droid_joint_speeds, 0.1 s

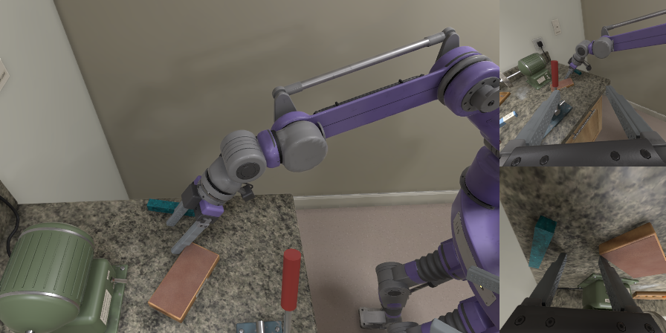R joints -17 44 95 -1 46 -1, 729 65 19, 56 20 -80, -32 95 1, 56. L joints 54 -15 94 75 96 80, 342 286 276, 67 -65 -36, -71 -71 -5, 80. Torso joints 279. Camera 580 442 666, 0 -66 -75, -100 -3 2

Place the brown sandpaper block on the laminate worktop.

[-0.06, -0.21, 0.10, 0.00, 0.22, -0.03, 0.30, -0.01, 0.00, 0.00, 0.00, -0.01, 0.00, 0.00, 0.000]
